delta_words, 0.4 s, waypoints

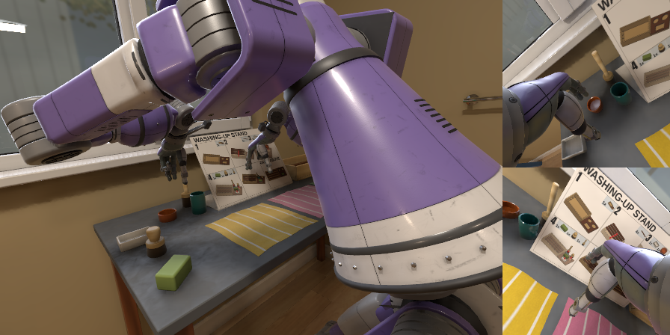R 13 197 894, 0 100 0, -66 0 75, 96, tips 16 -12 123, 23 106 124, 6 106 126, -10 40 66. L -245 172 738, 0 100 -1, 66 -1 -75, 75, tips 15 -1 125, 23 -91 126, 6 -91 125, -10 -40 67. Base. Camera 329, -2 21 98, 100 8 0

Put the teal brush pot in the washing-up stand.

R right 0 tipaway 0t500500500i500500500m500500500r500500500 L right 16 down 15 away 59 tipaway 0 close 8t500496500i500502500m500503500r500500498 B500500500
